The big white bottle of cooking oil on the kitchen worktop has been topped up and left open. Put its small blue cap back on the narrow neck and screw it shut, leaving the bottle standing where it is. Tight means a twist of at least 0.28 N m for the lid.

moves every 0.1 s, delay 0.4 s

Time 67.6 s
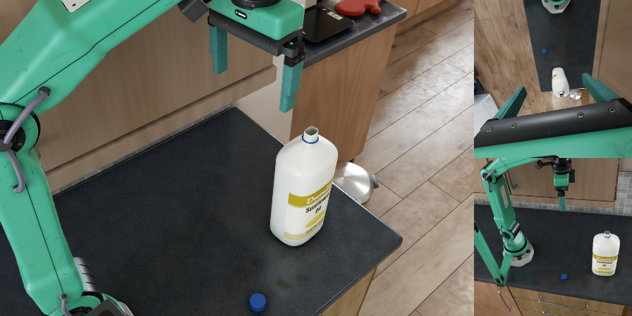C546 R504598376500600500428500569110

hold
R500506499500499500500
R501514497500498500487
R503532493500495500500
R504551489500492500466
R505568487500487500500
R505577486500483500479
R505580487500479500500
R505581487500477500495
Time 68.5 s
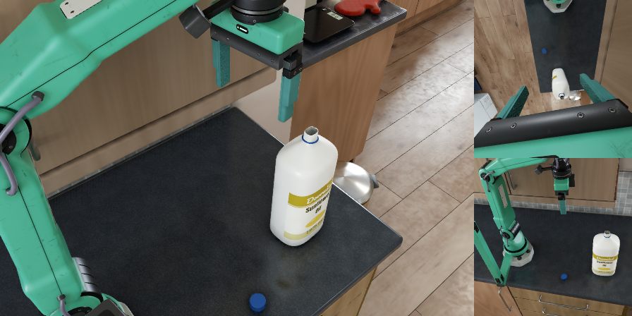C546 R505604375500600500426500567091

R504581488500475500500
R504581488500474500500
R504581489500474499500
R504581489500474499500
R504581489500474499500
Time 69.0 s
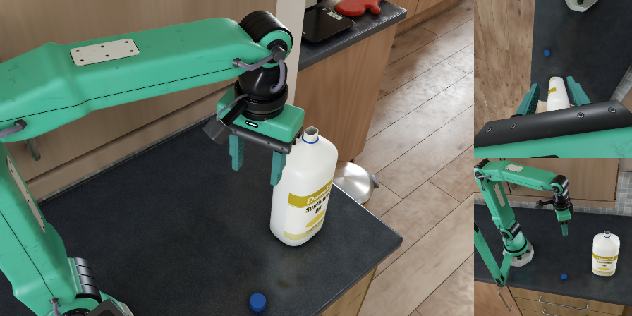C546 R507636370500600500410500544054

R503581490500475500500
R503581490500476500500
R503580490500478500500
R503573491500481499500
R503563493500486499500
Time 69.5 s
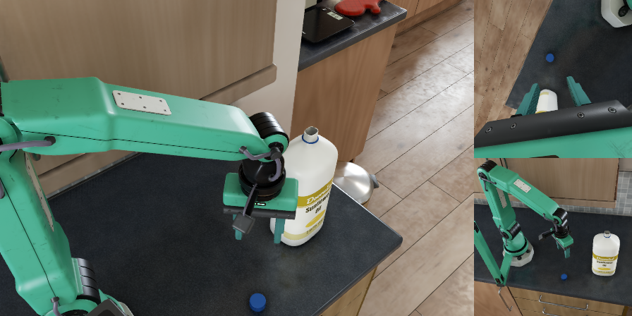C546 R509671365500600500400500508054

R502547495500490499500
R501533497500494500500
R500519498500496500500
hold
hold
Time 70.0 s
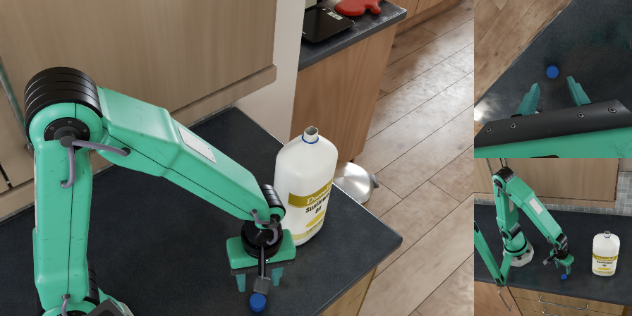C546 R510702361500600500402500480054

hold
hold
hold
hold
R501506500
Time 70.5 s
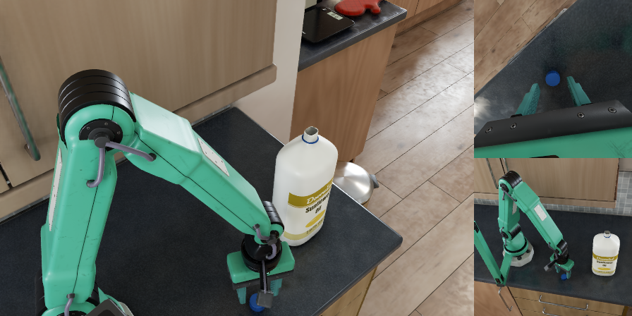C546 R510709361500600500403500475054

R501513501
R501519501
R500521501
R500518500
R500513500
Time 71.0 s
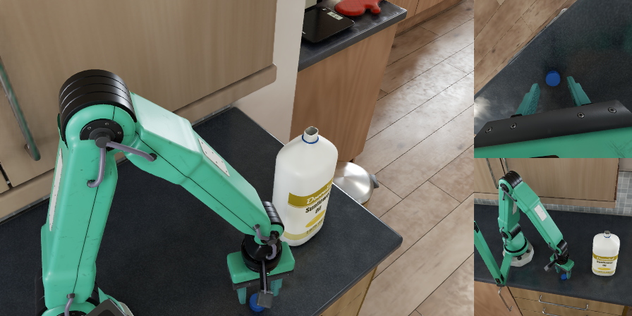C546 R510709361500600500403500475054

hold
R500503500
hold
R500500500500500500460
R500500500500500500460
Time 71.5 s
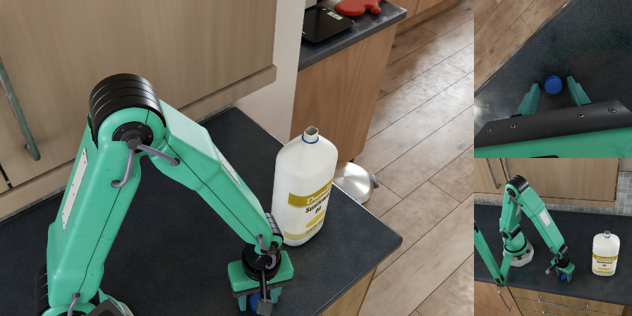C546 R510717361500600500403500475054

R500500500500500500460
R500500500500500500460
R500500500500500500469
hold
hold
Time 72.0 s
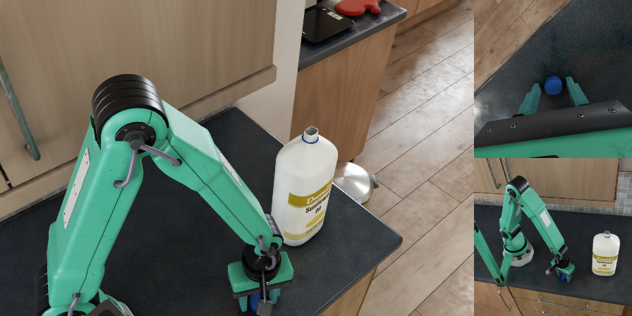C546 R510717361500600500403500475040

hold
hold
hold
R500492500500499500500
R501481501500497500500
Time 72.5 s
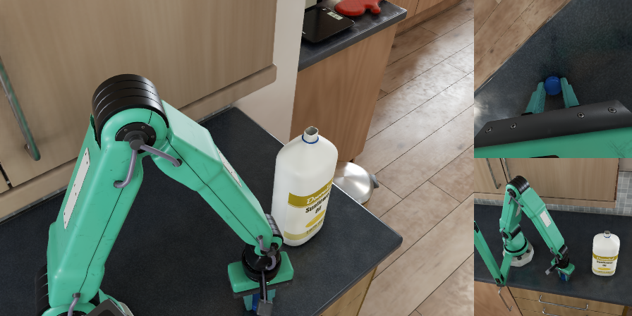C546 R510717361500600500403500475031

R503462504500492500500
R505447509500488500500
R507436515500483500500
R509432520500479500500
R512432524500476500500
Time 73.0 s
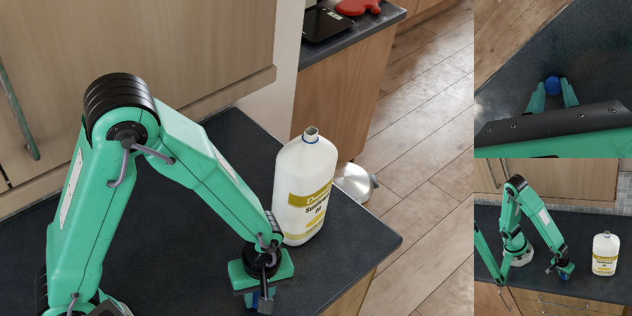C546 R511714361500600500404500473031

R514434528500474500500
R515436531500473500500
R517438534500473500500
R518440537500473500500
R520442539500473500500
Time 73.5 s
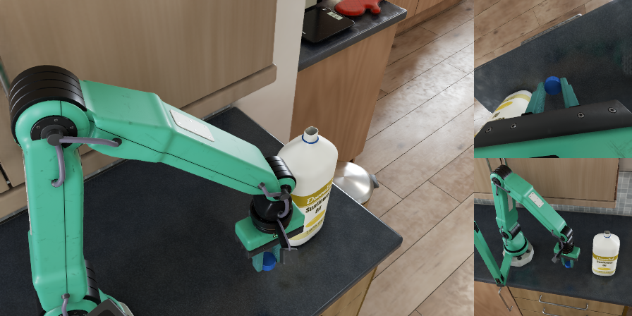C546 R514687368501600500414501448031

R521445542500473500500
R522447544500474500500
R523450547500475500500
R523455548500477500500
R523466545500480500500
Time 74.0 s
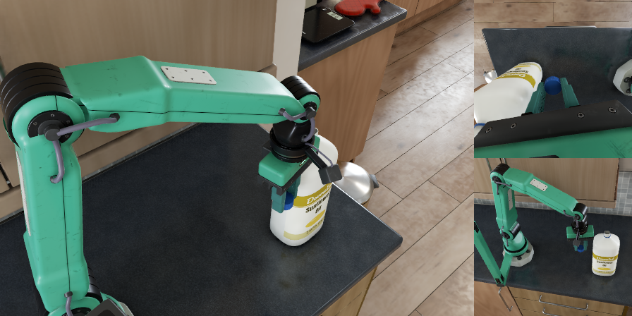C546 R522661383500600500441500419031

R520478540500484500500
R515492530500489500500
R510501520
R506505511
R503503504500499499500
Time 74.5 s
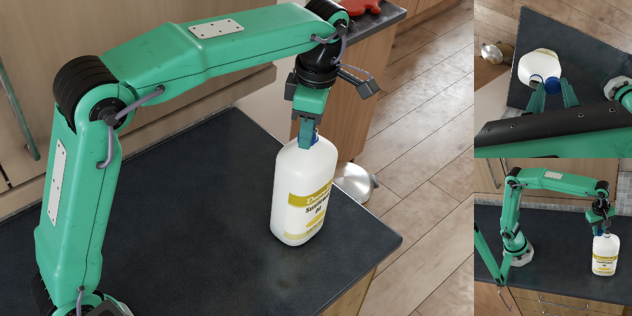C546 R531642402500600500472500404031

R501502501
hold
R500500500500500500500
hold
hold
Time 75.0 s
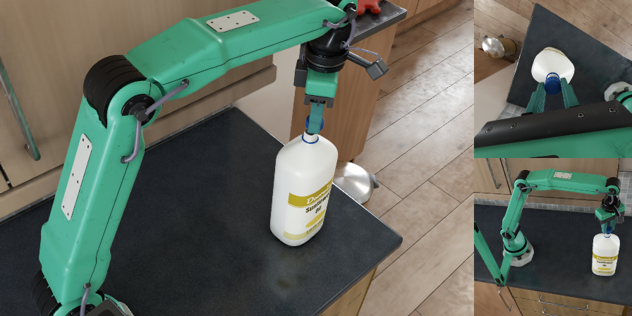C546 R535641409500600500479500402031

hold
hold
R500499500
R500498500
hold
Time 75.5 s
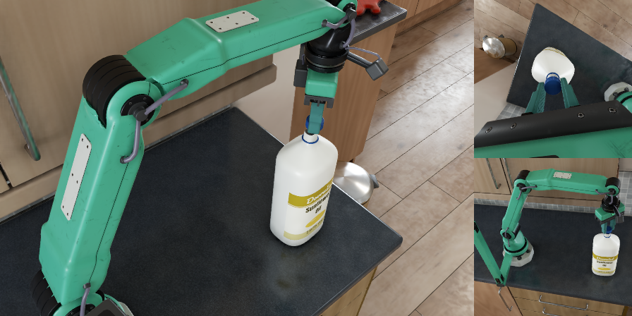C546 R535641409500600500479500402031

hold
hold
hold
hold
hold
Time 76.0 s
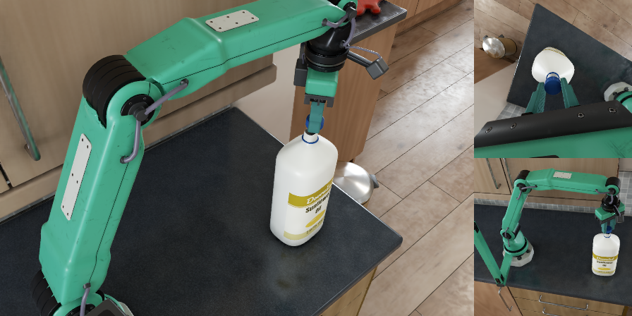C546 R535641409500600500479500402031

hold
hold
hold
hold
R500499501
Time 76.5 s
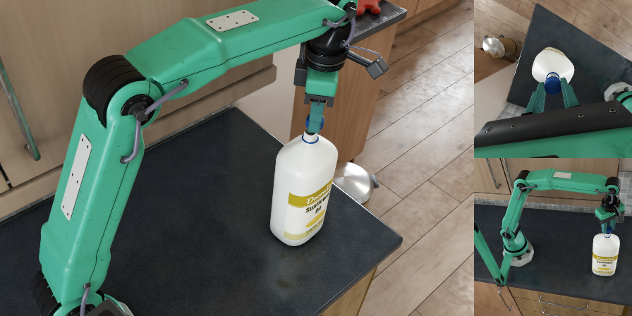C546 R535641409500600500479500402031

R500499501500499500500
R500500501
R500502501
R501503501
hold
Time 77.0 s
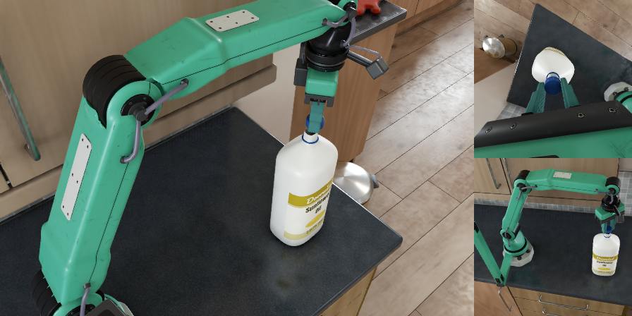C546 R535641409500600500479500402031

hold
hold
hold
hold
hold
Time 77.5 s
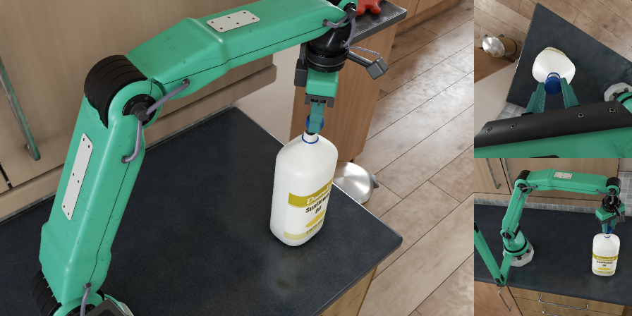C546 R535642409500600500480500402031

hold
hold
hold
R499499500
hold
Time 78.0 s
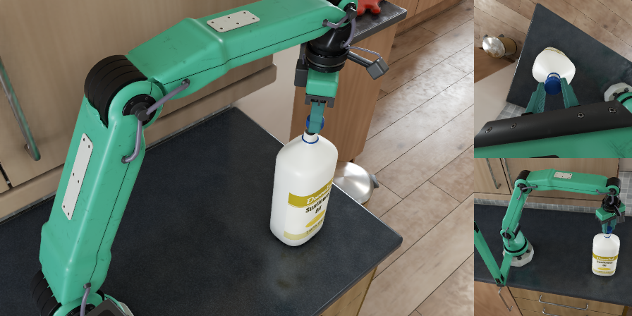C546 R535642409500600500480500402031

hold
R500500499
R500501499
hold
R500501500
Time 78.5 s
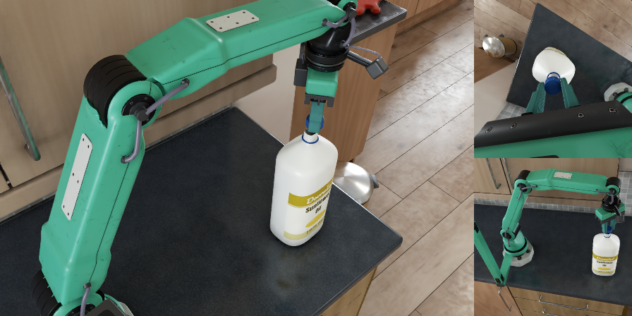C546 R535641409500600500480500402031

hold
hold
hold
hold
hold
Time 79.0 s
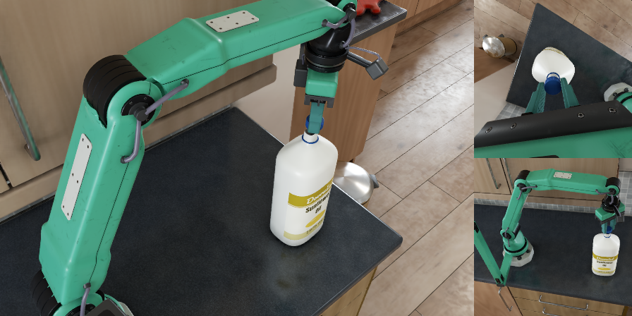C546 R535641409500600500480500402031

R499504500
R498508499
R497510499
R497508500
R498506500
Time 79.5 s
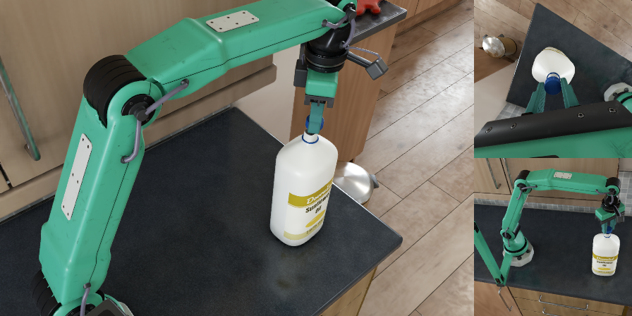C546 R535642409500600500480500402031

R498504500
R498503500
R498502501
R499502502
R500502502
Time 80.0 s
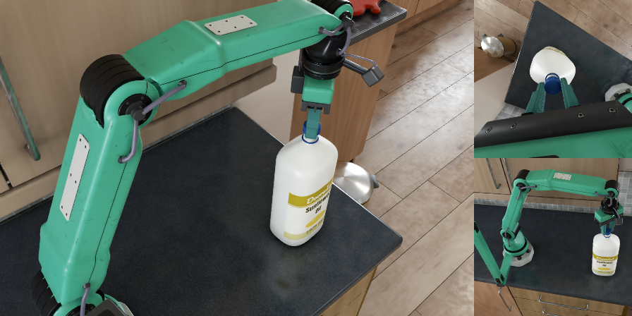C546 R534645409500600500480500402031

R501503501
R501504499
R501505499
hold
hold
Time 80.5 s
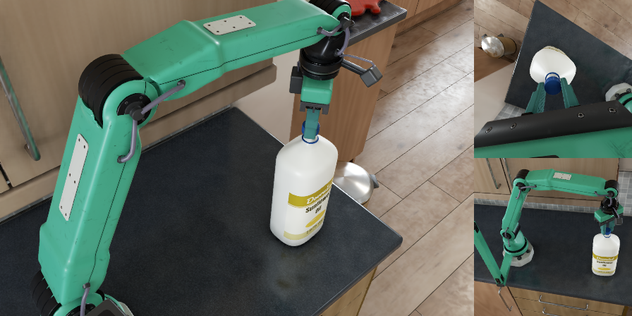C546 R534645409501600500480500402031

R500503500
R500502500
hold
hold
R501501501
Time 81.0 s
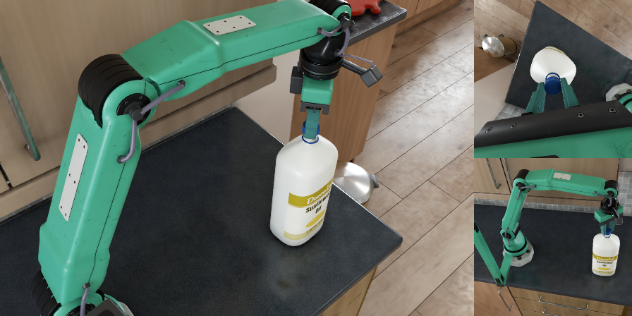C546 R534645409501600501480501402031

hold
R500502501
hold
R498502500
hold
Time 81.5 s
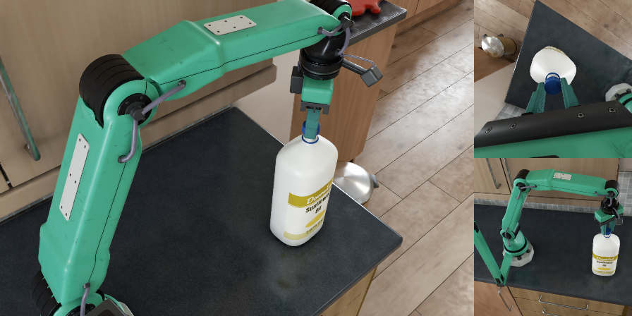C546 R534645409500600500480500402031

R498502499
R499502498
R500502498
R501502498
R501502499
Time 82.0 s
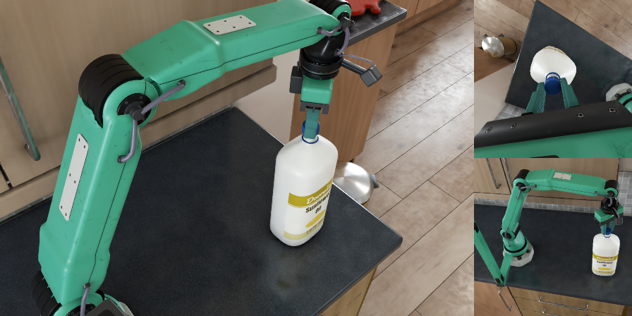C546 R534645409501600501480501402031

R502502500
R501502501
R501502502
R499502502
hold
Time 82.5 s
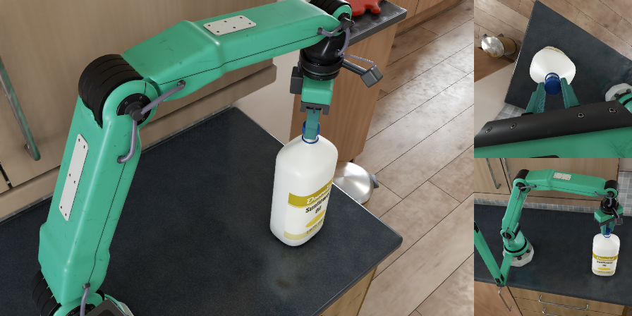C546 R534645409501600500480501402031

R499502500
R499503499
hold
hold
hold
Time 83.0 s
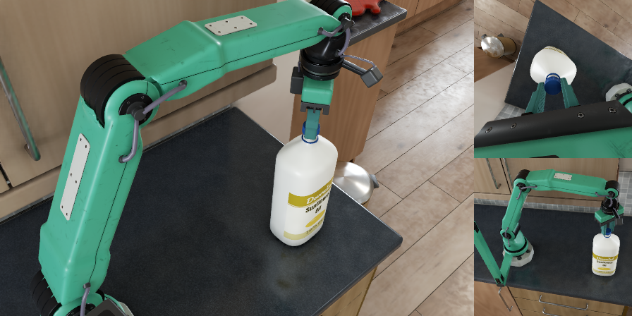C546 R534646409500600500480500402031

hold
R500503500
R500505500
R500507500
R500506500500501500500
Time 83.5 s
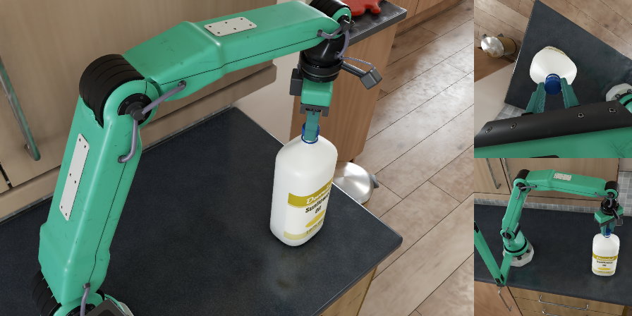C546 R534646409501600500480500402031

R500504500500511500500
R499505500500524500500
R499505500500540500500
R499505500500551500500
R500505500500558500500
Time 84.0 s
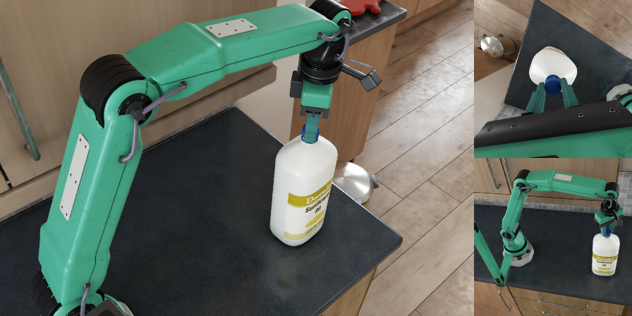C546 R534647409501600500480500402031

R500506500500560500500
R500506500500561500500
R499506500500561500500
R499506500500561500500
R499506500500561500500
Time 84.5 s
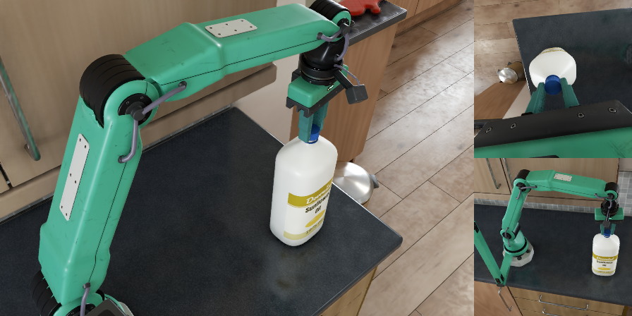C546 R534648409501600500426501433031

R499507500500561500500
R500507500500561500500
R500507500500561500500
R500507500500561500500
R499508500500561500500
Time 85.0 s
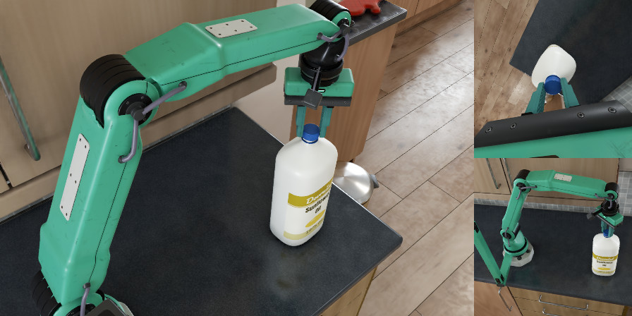C546 R534648409501600500401501513031

R499508500500561500500
R499508500500561500500
R499509500500561500500
R499510500500562500500
R499511500500562500500
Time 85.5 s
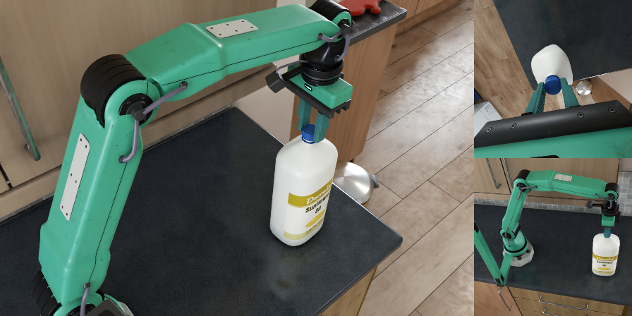C546 R534648409501600500447500585031

R499513500500561501500
R499514500500561501500
R499515500500561501500
R499516500500561501500
R499518500500561501500
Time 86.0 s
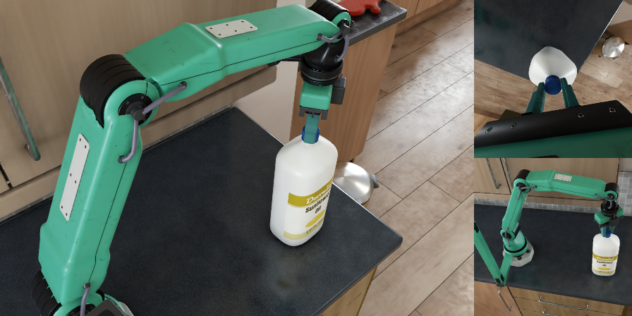C546 R534648409501600501532499595031

R499519500500561501500
R499519500500558501500
R499519500500553501500
R499519500500543501500
R499519500500534501500
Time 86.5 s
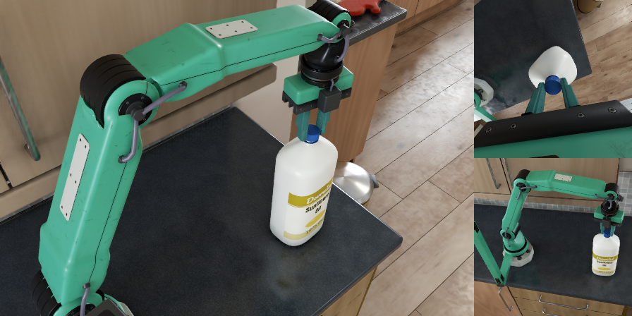C546 R534648409501600501593499536031

R499519500500521501500
hold
R499519499499506501500
hold
hold
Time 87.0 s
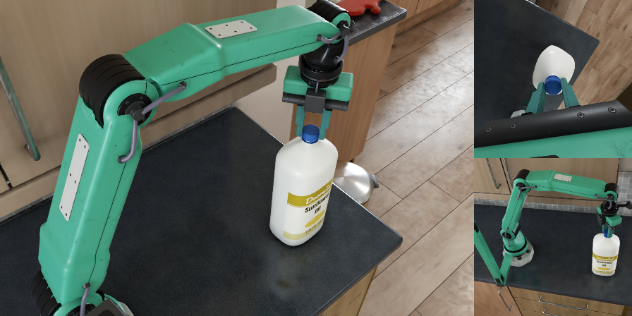C546 R534648409501600501596499473031

R499510499499502501500
R499502499499501501516
R499501499
hold
R500497500
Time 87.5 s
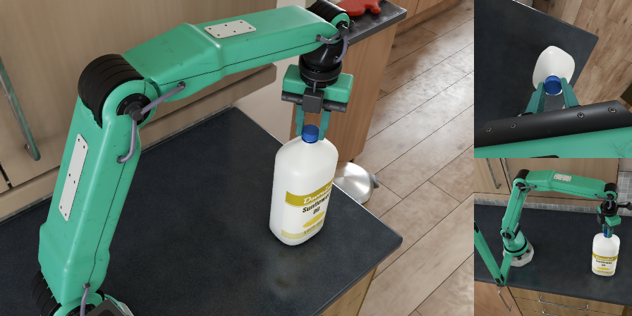C546 R534648409502600501595499468031

R500497500500500500508
R500491500
R500482500500500500519
R500467500
R500456500500500500507
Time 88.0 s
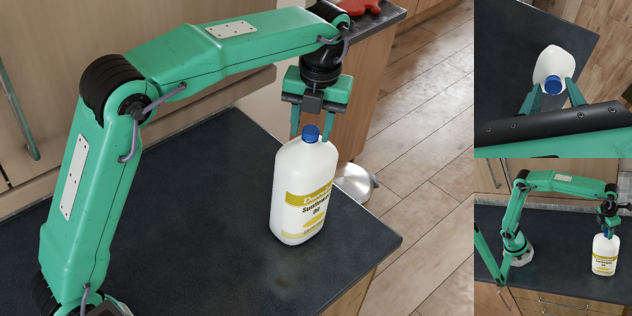C546 R534649409501600500594500467054

R500458500
R500467500
R500482500
hold
hold
